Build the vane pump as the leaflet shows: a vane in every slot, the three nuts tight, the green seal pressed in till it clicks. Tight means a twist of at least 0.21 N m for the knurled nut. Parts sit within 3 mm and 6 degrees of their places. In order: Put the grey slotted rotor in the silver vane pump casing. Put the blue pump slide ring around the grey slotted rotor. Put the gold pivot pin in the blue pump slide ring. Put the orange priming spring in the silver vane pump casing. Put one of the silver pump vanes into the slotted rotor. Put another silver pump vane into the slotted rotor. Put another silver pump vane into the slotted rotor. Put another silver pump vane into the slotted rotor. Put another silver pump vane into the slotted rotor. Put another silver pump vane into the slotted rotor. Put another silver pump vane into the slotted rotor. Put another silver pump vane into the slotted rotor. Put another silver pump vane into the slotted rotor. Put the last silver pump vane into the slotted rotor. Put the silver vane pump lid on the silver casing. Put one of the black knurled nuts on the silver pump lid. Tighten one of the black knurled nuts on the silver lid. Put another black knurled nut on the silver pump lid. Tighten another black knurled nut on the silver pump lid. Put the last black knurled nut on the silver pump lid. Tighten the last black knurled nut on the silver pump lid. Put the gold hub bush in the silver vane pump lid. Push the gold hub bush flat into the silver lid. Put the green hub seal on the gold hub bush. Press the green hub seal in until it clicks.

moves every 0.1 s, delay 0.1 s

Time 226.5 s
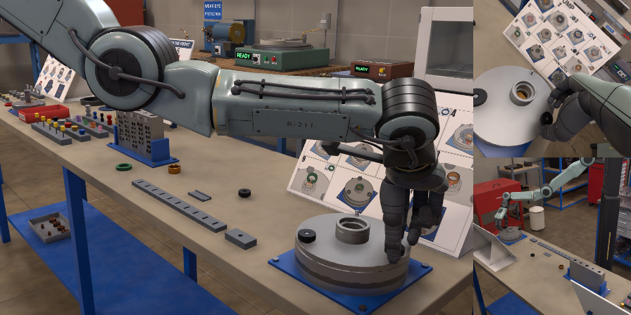C518 R564590411501600500557499582052t518517649i531588650m508588650r486549580e466521398

Rt504507500
Rt503508500
R496501508t503509499
R492501516t503510499
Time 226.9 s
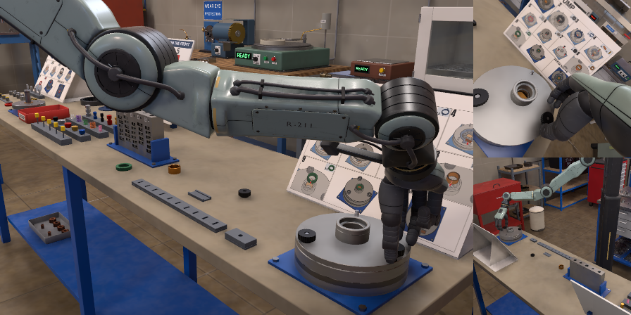C518 R563590411501600500558500582050t520519649i531588650m508588650r486549580e466521398

R497501522t503511499
R507500524t502513499
R516501517t500513499
R519501507t498508499
